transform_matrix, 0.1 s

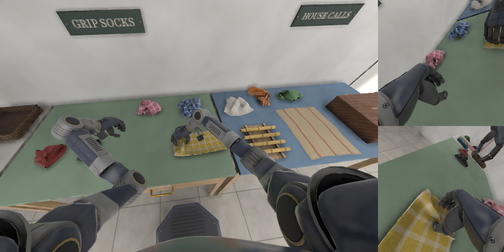R 498 -11 826, 0 -1 -100, -4 100 -1, 48, tips 15 15 124, 21 79 125, 4 79 125, -12 79 122, -28 81 109. L 532 307 943, 8 -4 -100, -88 47 -9, 21, tips 15 -29 124, 21 -65 125, 4 -65 125, -13 -65 122, -27 -67 109. Base. Camera 109 -8 1492, 61 -7 -79, -12 -99 0
right matrix: -0.999 -0.043 0.003 0.498 -0.043 0.999 -0.013 -0.011 -0.002 -0.013 -1.000 0.826; gripper: 0.048; thumb: 0.015 0.015 0.124; index: 0.021 0.079 0.125; middle: 0.004 0.079 0.125; ring: -0.012 0.079 0.122; little: -0.028 0.081 0.109
left matrix: -0.468 -0.880 0.080 0.532 -0.884 0.467 -0.036 0.307 -0.005 -0.088 -0.996 0.943; gripper: 0.021; thumb: 0.015 -0.029 0.124; index: 0.021 -0.065 0.125; middle: 0.004 -0.065 0.125; ring: -0.013 -0.065 0.122; little: -0.027 -0.067 0.109
base: 0.000 0.000 0.000

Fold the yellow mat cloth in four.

right matrix: -0.999 -0.044 0.003 0.498 -0.044 0.999 -0.013 -0.007 -0.003 -0.013 -1.000 0.826; gripper: 0.049; ring: -0.012 0.079 0.121
left matrix: -0.468 -0.880 0.080 0.532 -0.884 0.467 -0.037 0.307 -0.005 -0.088 -0.996 0.943; middle: 0.004 -0.065 0.126; little: -0.027 -0.067 0.110
